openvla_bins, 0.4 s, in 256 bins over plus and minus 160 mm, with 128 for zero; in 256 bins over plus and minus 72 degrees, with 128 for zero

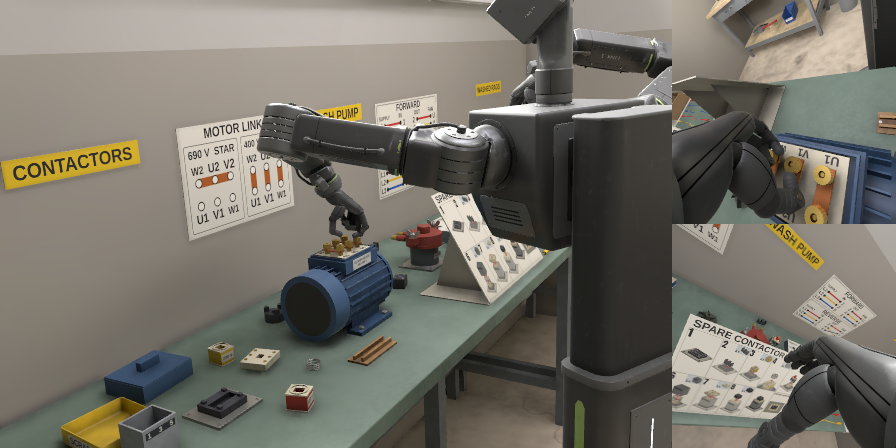R 453 -245 1605, 7 97 23, -50 -17 85, 81, tips 13 -10 103, 18 89 104, 3 90 105, -11 90 102, -24 88 86. L 25 33 1542, -11 98 18, -96 -5 -29, 13, tips 15 -22 90, 14 -58 92, 5 -37 62, -9 -34 56, -18 -33 50. Base. Camera 599, -7 -97 -23

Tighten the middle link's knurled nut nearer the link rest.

128 128 128 128 128 128 255 128 128 128 128 128 128 128 128 128 128 128 128 128 128 128 129 137 130 128 127 128 42 128 128 128 128 128 128 128 128 128 128 128 128 128 128 128 128 128 128
